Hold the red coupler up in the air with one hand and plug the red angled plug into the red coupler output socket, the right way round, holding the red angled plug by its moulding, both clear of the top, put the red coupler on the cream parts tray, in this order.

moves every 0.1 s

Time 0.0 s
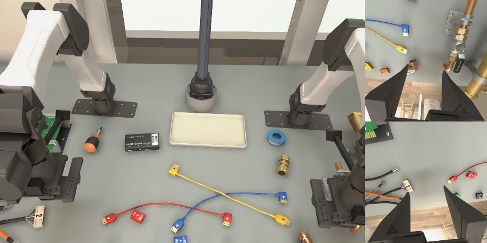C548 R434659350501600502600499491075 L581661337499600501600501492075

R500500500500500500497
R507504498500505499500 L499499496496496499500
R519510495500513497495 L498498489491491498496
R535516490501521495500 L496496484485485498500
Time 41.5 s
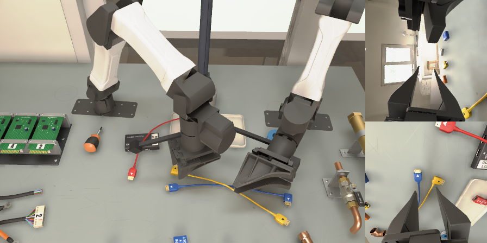C548 R495675366501600504480496598042 L530659343445526420521596516030

R497517473494513505500
R498510484497507503500
R500504492499503501500
R501501496500501500500
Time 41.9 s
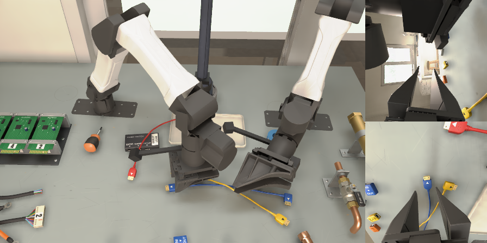C548 R494679361497600502489498599042 L530659343445526420521596516030

hold
hold
R501509499500505500495
R500516501499510500490
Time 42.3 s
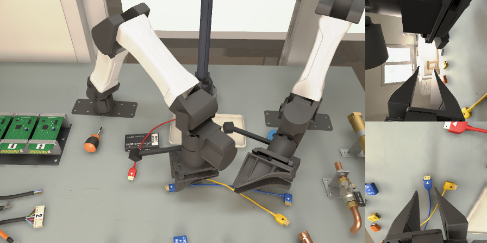C548 R494679361498600502489498599032 L530659343445526420521596516030

R500522502499512500500
R498528503500511500500
R496528503501508501500
R496525502501505501500
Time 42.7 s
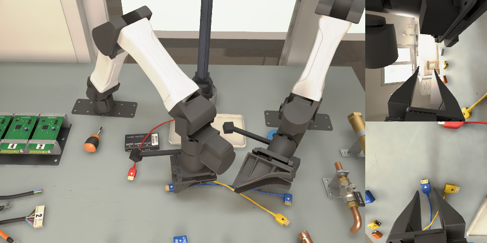C548 R493684362498600502497498600032 L530659343445526420521596516030

R496520502501503502500
R497516502502502502496
R497513502
R497513502502501502485
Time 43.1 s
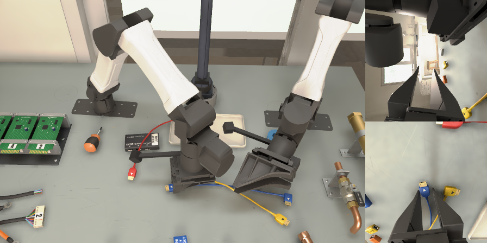C548 R493685363497600502498498600019 L530659343445526420521596516030

hold
R497513501
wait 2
R497513501501501502490
hold
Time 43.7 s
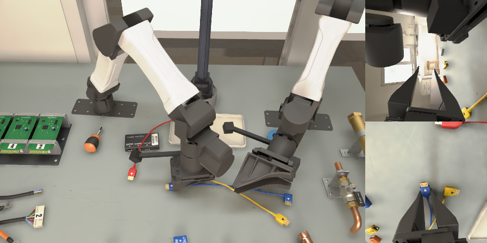C548 R493685363497600502498498600018 L530659343445525420521596516030

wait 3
R496497498501494502500
R495483494501487502500
R496482488503479502500
R498485480503473502500
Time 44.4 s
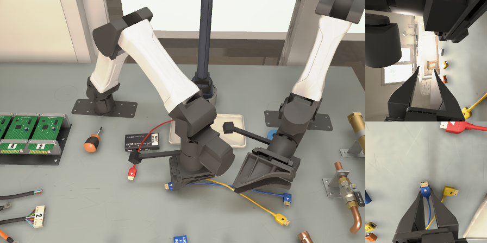C548 R493683362496600503489496599018 L530659343445525420521596516030

R500491473503470501500
R500500471503468502500
R499507471504466502500
R500508471504465502500
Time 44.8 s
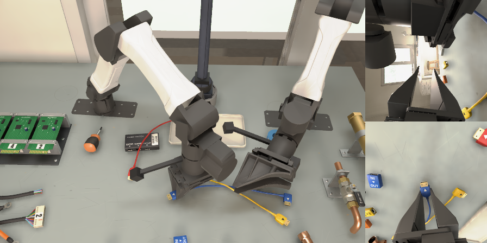C548 R494681354496600503463495593018 L530659343445525420521596516030

R501505469503465501500
R503502466502466500500
R504503465501469500500
R504506466500473499500
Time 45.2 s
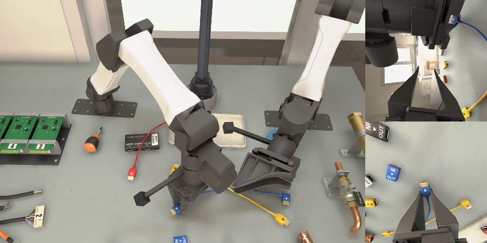C548 R496681344497600503439496579018 L530659343445525420521596516030

R502516473499480500500
R500524481
R498526487
R497525491501495501500
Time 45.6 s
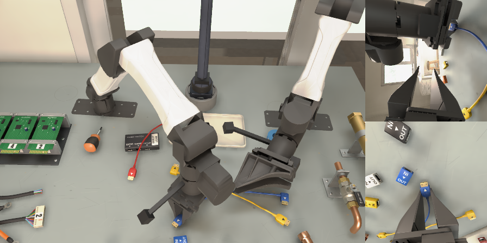C548 R496685339498600502430497571018 L530659343445525420521596516030

R495521496501498502500
R494516499502499503512
R494515500
hold
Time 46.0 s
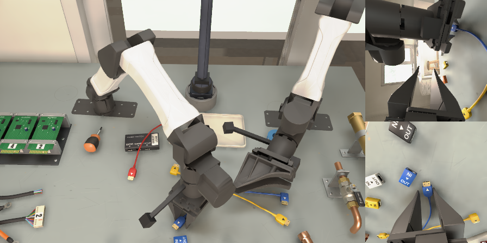C548 R497686338499600501429499570030 L530659343445525420521596516030

R491515503503500504500
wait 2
R490497504502500503500
R489480505502500503504
R483468506502501503500
R476457504503503503500
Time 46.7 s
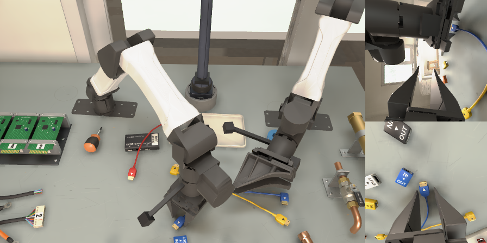C548 R495684340497600504429495571034 L530659343445525420521596516030

R466450494501507502500
R455448486499511501500
R445457481500514502500
R441469481502515503500
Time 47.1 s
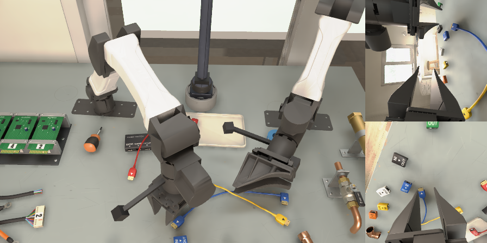C548 R483673335497600504438495578034 L530659343445525420521596516030

R449476478501514502500
R463481477498511500500
R478489483498506500500
R488498491
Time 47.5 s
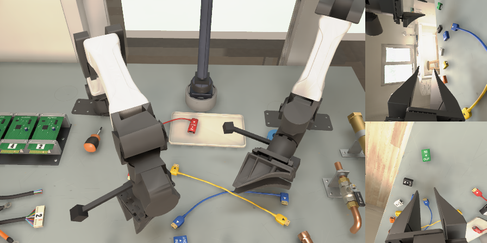C548 R472666328499600501448499585034 L530659343445525420521596516030

hold
hold
hold
hold
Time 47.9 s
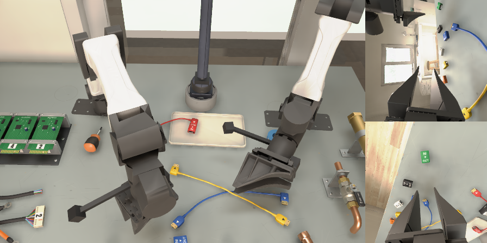C548 R472666328499600502448498586034 L530659343445525420521596516030

hold
R500504498
hold
hold
